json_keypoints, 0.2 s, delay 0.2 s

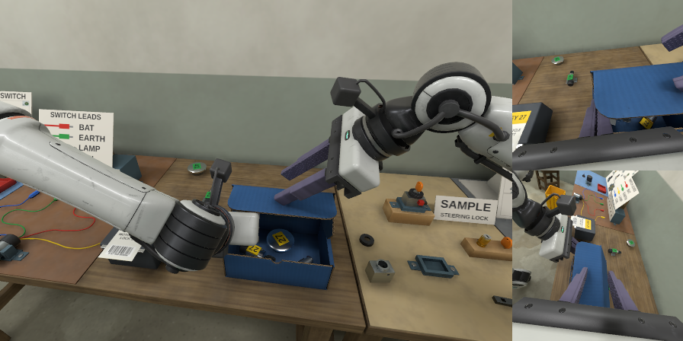R 510 8 1060, 28 62 -74, 96 -13 25, 49. L 513 114 947, 73 2 -68, 5 -100 3, 2. Base. Camera 158 13 1325, 82 12 -56, 15 -99 0
{"right": {"points": [476.2, -66.3, 1148.2, 477.0, 12.3, 1051.2, 542.8, 3.2, 1068.7]}, "left": {"points": [425.1, 111.7, 1028.1, 513.8, 103.2, 946.9, 512.6, 125.2, 946.4]}, "base": [0.0, 0.0, 0.000]}

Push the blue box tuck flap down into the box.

{"right": {"points": [475.7, -65.4, 1146.7, 475.8, 13.0, 1049.5, 542.1, 3.8, 1066.8]}, "left": {"points": [426.2, 111.8, 1029.4, 515.3, 92.5, 948.4, 513.0, 136.2, 947.2]}}
